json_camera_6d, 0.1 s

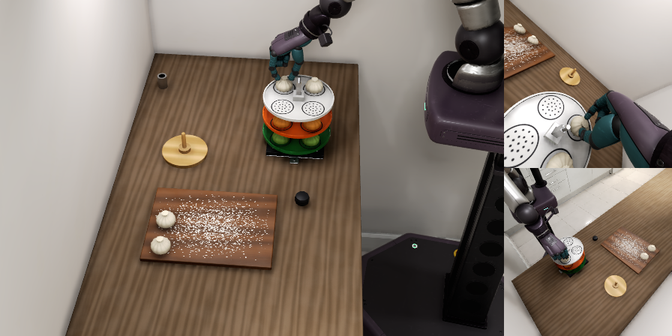R 84 -235 1838, 0 71 70, -100 0 0, 9, tips 15 30 124, 16 65 125, 7 43 69, -10 41 61, -22 40 55. Base. Camera 1309, 0 -71 -71
{"arm": {"position": [0.084, -0.235, 1.838], "rotation": [-0.004, 0.704, -0.710, -1.000, -0.003, 0.002], "gripper": 0.009, "thumb": [0.015, 0.030, 0.124], "index": [0.016, 0.065, 0.125], "middle": [0.007, 0.043, 0.069], "ring": [-0.010, 0.041, 0.061], "little": [-0.022, 0.040, 0.055]}, "base": [0.000, 0.000, 0.000]}

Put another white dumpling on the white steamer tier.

{"arm": {"position": [0.078, -0.240, 1.825], "rotation": [0.009, 0.708, -0.706, -1.000, 0.008, -0.005], "gripper": 0.020, "thumb": [0.015, 0.022, 0.124], "index": [0.016, 0.072, 0.125], "middle": [0.007, 0.043, 0.071], "ring": [-0.010, 0.041, 0.063], "little": [-0.022, 0.040, 0.057]}, "base": [0.000, 0.000, 0.000]}
